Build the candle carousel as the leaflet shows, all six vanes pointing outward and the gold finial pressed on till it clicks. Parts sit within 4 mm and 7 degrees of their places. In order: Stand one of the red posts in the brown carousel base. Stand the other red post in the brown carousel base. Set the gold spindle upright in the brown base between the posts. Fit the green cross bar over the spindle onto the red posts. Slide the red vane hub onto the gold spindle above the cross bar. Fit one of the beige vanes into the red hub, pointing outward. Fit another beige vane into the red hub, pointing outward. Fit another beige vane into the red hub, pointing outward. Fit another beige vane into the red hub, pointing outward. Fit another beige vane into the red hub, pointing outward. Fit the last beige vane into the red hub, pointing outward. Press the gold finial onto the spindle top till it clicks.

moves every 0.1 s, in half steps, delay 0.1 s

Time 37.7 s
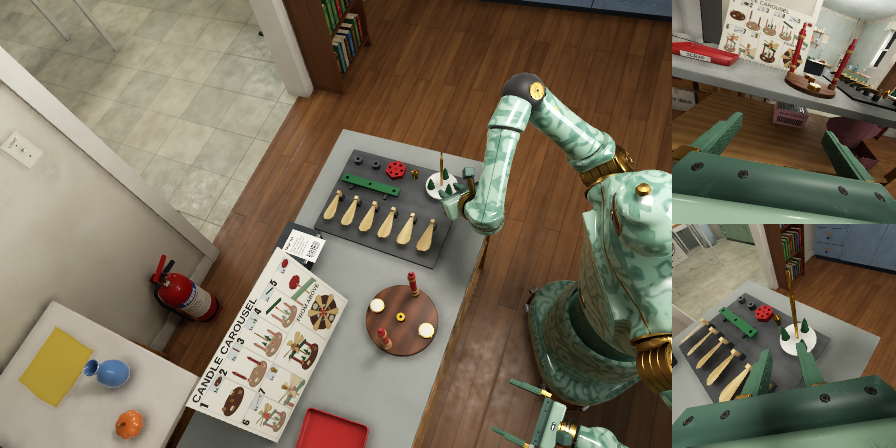C560 R519776418472561574593499536034e563715436 L536812281413516547547497588110e645785220

R501508548502520500500
R499508533502514500500
R500504516
R501500506
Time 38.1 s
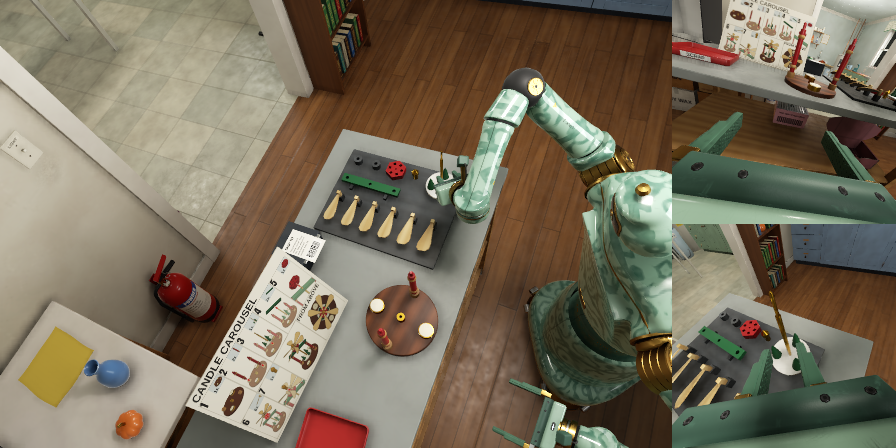C560 R519778428483561578597498523034e564716441 L536812281413516547547497588110e645785220

hold
hold
hold
R496506517498500502500
R493512535499500504500
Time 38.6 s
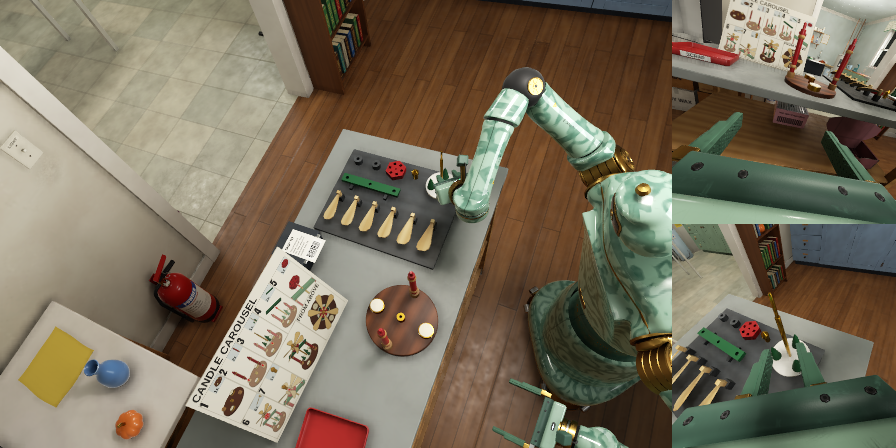C560 R519778429482560578597499523034e565716441 L536812281413516547547497588110e645785220

R492516546
R491514548500500502500
R492512540
R496510527
